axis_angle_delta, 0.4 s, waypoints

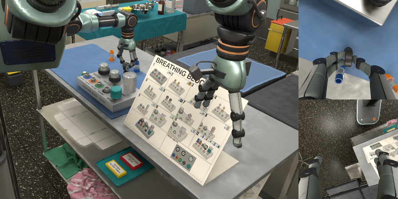R 410 -385 363, 0 0 -100, 0 100 0, 126, tips 0 -75 146, 12 74 147, -12 74 147. L 489 556 61, 0 0 -100, -66 75 0, 14, tips 0 16 146, 12 -15 147, -12 -15 147. Base. Camera 60 -858 736, 32 80 -51, 94 -34 6

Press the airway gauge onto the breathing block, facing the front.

right position: 0.0 0.0 0.0; rotation: -0.76 -0.65 -0.01 0.1; thumb: 0.0 0.0 0.0; index: 0.0 0.0 0.0; middle: 0.0 0.0 0.0
left position: 0.0 0.0 0.0; gripper: 0.0; thumb: 0.0 -2.0 -0.9; index: 0.0 1.6 -0.7; middle: 0.0 1.6 -0.7
